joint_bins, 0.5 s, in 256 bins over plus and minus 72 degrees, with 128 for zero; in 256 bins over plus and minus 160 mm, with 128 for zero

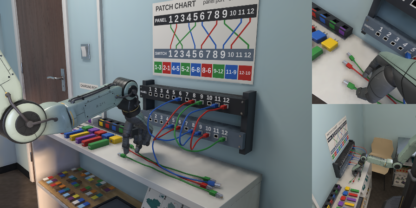R joints -75 17 85 7 -77 4, 174 567 34, -19 -16 -97, 25 95 -21, 20, tips 19 31 149, 19 87 151, 8 52 89, -14 49 79. Torso joints 704. Base. Camera 698 -254 411, -45 87 -20, 89 45 0

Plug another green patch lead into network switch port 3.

129 113 147 129 143 125 38 128 128 128 129 123 127 128 128 128 128 128 128 128 128 128 128
